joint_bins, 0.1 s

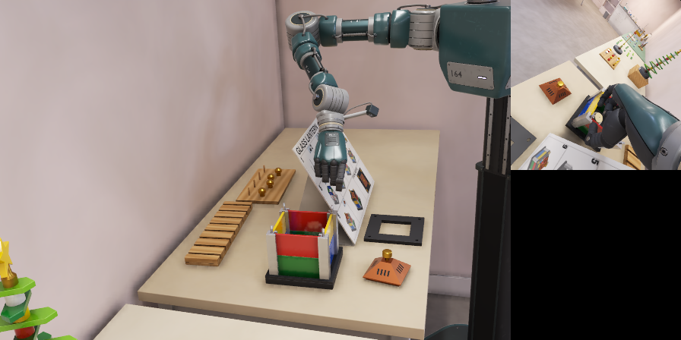R joints 95 50 -120 118 56 -31 35, 472 -56 182, 3 2 -100, 62 79 3, 22, tips 17 22 106, 17 74 108, 6 44 72, -10 40 63, -21 40 57. Torso joints 819. Base. Camera 1222 892 714, -45 -81 -36, -85 51 -9

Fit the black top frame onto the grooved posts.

139 123 114 126 159 141 90 73 128 126 128 128 130 128 128 128 130 128 128 129 128 128 129 128 128 128 128
